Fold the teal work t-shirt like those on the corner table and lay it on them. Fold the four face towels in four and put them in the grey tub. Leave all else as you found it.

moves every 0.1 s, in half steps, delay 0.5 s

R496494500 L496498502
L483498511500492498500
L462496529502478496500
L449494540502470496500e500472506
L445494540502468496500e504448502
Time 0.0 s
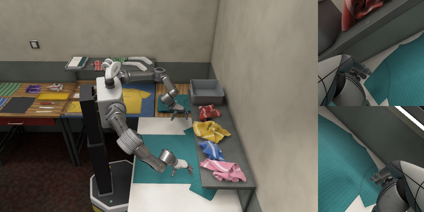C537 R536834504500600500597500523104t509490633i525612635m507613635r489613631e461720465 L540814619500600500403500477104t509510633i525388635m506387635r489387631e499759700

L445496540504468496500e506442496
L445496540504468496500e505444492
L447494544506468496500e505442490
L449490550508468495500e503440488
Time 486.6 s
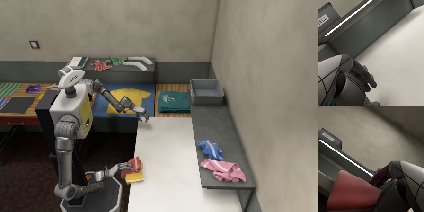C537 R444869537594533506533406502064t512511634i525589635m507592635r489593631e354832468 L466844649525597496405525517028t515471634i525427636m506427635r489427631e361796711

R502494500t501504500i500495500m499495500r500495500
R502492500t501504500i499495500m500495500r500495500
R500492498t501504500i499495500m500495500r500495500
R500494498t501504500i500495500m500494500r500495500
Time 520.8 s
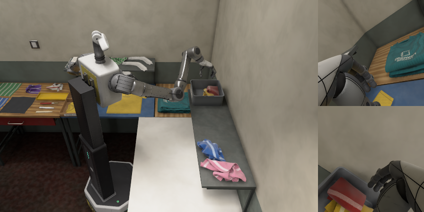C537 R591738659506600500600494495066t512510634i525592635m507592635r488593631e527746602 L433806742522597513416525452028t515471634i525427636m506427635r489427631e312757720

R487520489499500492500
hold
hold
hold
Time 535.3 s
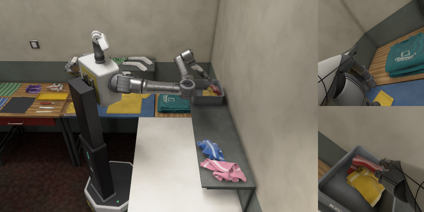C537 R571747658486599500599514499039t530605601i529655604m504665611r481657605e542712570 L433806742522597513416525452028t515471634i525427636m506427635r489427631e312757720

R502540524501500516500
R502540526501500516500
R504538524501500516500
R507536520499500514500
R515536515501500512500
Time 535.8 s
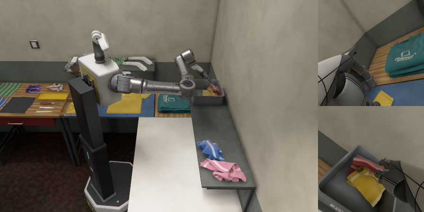C537 R571748659484599500599516499039t530605601i529655604m504665611r481657605e542713571 L433806742522597513416525452028t515471634i525427636m506427635r489427631e312757720

R525532512501500510500
R535518508501500508500
R542502505501500508500
R544496501501500508500
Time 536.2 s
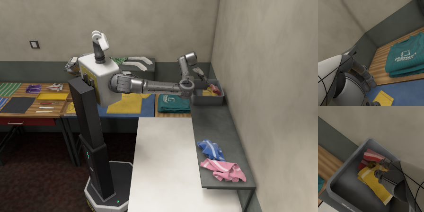C537 R571757665472596500596529499039t530605601i529655604m504665611r481657605e541717578 L433806742522597513416525452028t515471634i525427636m506427635r489427631e312757720

R538500501501500508500
R522518500501500514500
R508534499501500518500
R500526500
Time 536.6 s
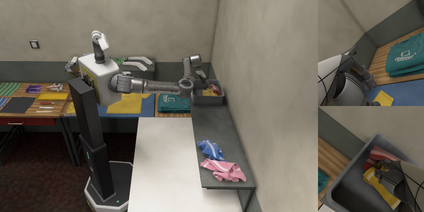C537 R576764668463593500593537499039t530605601i529655604m504665611r481657605e541719584 L433806742522597513416525452028t515471634i525427636m506427635r489427631e312757720

R498508498500502502500
Rm501501499
hold
Rm501501499
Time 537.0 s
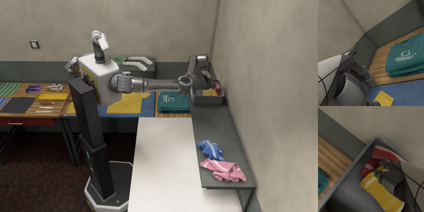C537 R584765669454589500589546500039t530605601i529655604m504665611r481657605e540718591 L433806742522597513416525452028t515471634i525427636m506427635r489427631e312757720

Rm501501498
R500508496
R500514496
hold
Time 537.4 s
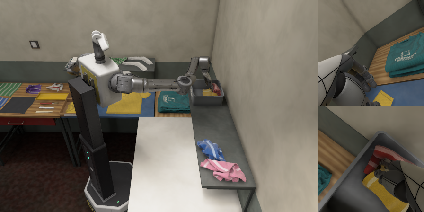C537 R584768670450587500587550499039t530605601i529655604m504665611r481657605e539719593 L433806742522597513416525452028t515471634i525427636m506427635r489427631e312757720

hold
hold
R500508498
R500512498
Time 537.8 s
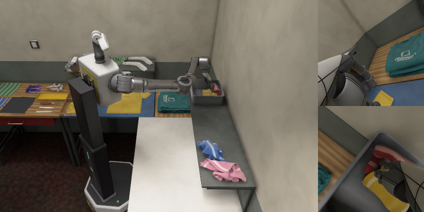C537 R584769669451587500587549499039t530605601i529655604m505665610r481657605e539719593 L433806742522597513416525452028t515471634i525427636m506427635r489427631e312757720

Rm501501500r499500500
hold
Rm502500500
hold
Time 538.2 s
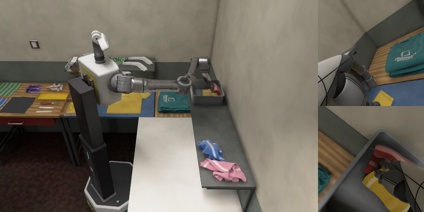C537 R584770669451587501587549499039t530605601i529655604m505666610r481657605e539720593 L433806742522597513416525452028t515471634i525427636m506427635r489427631e312757720

Rr500499500
hold
R500504494
Rm503499500
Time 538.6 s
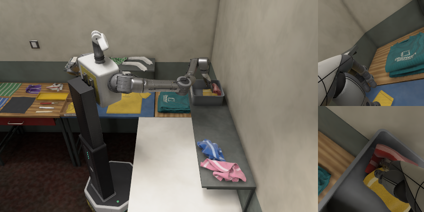C537 R584771670452588501588548499040t530605601i529655604m504666610r481657605e539720593 L433806742522597513416525452028t515471634i525427636m506427635r489427631e312757720

R496504496r499500501
R488504497m502499501
R480504495
R474502498m502498504e502500494
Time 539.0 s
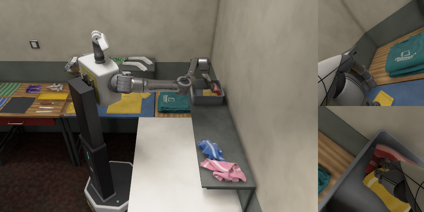C537 R584771670452588501588548499040t530605601i529655604m504666609r481656605e539721593 L433806742522597513416525452028t515471634i525427636m506427635r489427631e312757720

R472502498m502496506r499498502
R472502498m502494507
R476502498m502494507
R486502497m501494506
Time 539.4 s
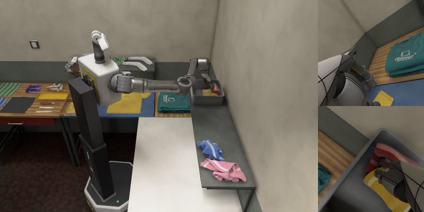C537 R583771670452588501588548499041t530605601i529655604m505668606r481657604e539721592 L433806742522597513416525452028t515471634i525427636m506427635r489427631e312757720

Rm501494506
Rm501494506
Rm500495506
hold
